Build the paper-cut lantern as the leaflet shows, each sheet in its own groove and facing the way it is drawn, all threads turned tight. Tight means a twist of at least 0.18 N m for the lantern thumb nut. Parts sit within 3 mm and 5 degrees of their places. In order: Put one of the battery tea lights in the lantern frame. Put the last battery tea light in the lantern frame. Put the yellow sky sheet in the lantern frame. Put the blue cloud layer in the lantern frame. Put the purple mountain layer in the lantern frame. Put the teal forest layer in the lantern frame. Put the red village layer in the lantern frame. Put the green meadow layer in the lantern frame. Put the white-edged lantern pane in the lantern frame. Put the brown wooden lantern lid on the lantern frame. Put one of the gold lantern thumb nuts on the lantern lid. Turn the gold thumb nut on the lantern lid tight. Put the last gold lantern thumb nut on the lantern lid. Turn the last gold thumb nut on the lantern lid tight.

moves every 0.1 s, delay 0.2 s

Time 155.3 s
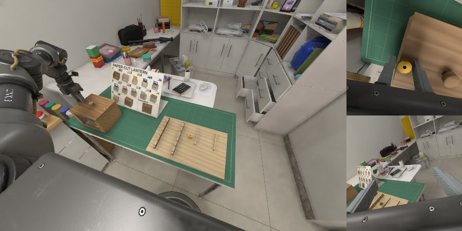C550 R631565286473507596596514526110e634589165 L355624386500600500598500482033e383545332 E518549

L501500500500437500500
L500499500500437500500e501500501
L500499500500437500500e500499500
L500499500500436500500e499498499
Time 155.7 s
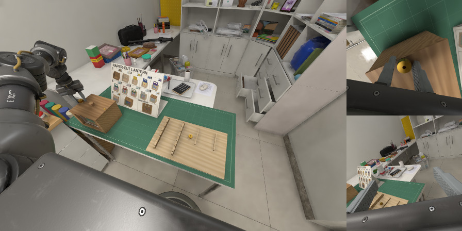C550 R631565286473507596596514526110e634589165 L355624386500600500580500560033e384546333 E518549

L500500499500436500500e499500499
L500500500500437500500e500500501
L500500500500437500500e500500500
L500499500500437500500e500499500
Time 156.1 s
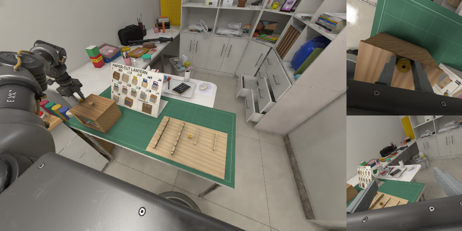C550 R631565286473507596596514526110e634589165 L355624386500600500510500600033e384546333 E518549

L500499500500437500500e500500501
L500499500500437500500e500499501
L500500500500436500500e499500501
L500499500500436500500e499499500
